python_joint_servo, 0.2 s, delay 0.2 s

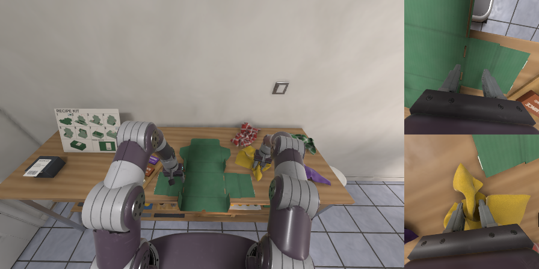R joints 18 60 20 56 2 46 -5, 548 -346 878, -1 3 -100, 26 96 3, 34. L joints -4 33 30 96 17 22 -13, 438 136 910, 0 -11 -99, 2 99 -11, 50. Torso joints 771. Base. Camera 26 -1 1652, 72 0 -69, 0 -100 0
right.servo_j([0.322, 1.039, 0.342, 0.980, 0.035, 0.798, -0.082])
right.gripper.move(0.034)
left.servo_j([-0.072, 0.571, 0.517, 1.669, 0.291, 0.391, -0.220])
left.gripper.move(0.050)
torso.move(0.771)
base.move(0.000, 0.000, 0.000)

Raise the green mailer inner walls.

right.servo_j([0.305, 0.792, 0.408, 1.182, 0.043, 0.774, -0.161])
right.gripper.move(0.038)
left.servo_j([0.171, 0.624, 0.526, 1.622, 0.190, 0.389, -0.369])
left.gripper.move(0.066)
